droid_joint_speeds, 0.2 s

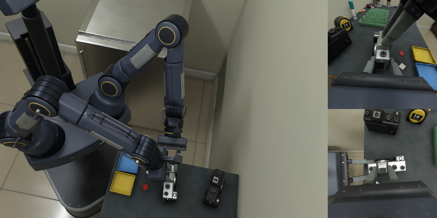R joints -58 50 -24 83 12 39 162, 479 174 958, 27 32 -91, 77 -64 0, 30. L joints 34 21 9 131 97 35 17, 449 206 906, 67 -55 -50, -64 -77 0, 40. Torso joints 471. Camera 718 -111 2012, -38 35 -86, 57 82 8

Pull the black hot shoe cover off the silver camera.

[0.00, 0.00, 0.00, 0.00, 0.00, 0.00, 0.00, 0.73, -0.01, 0.01, 0.00, 0.00, 0.03, -0.01, -0.01, 0.73, 0.000]
